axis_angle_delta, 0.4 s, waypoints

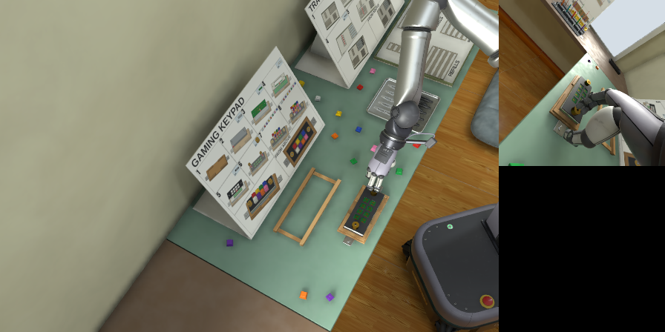R 434 -86 56, 0 0 -100, 79 61 0, 40, tips 12 13 104, 20 66 105, 5 66 105, -8 34 55. Base. Camera 816 546 1312, -4 -53 -85, -97 24 -10

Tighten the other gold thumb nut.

position: 0.0 -0.1 -0.4; rotation: 0.92 0.40 0.00 0.1; gripper: 4.0; thumb: 0.0 0.0 0.0; index: 0.0 0.1 0.0; middle: 0.0 0.0 0.0; ring: 0.0 0.0 0.0
base: 0.0 0.0 0.0
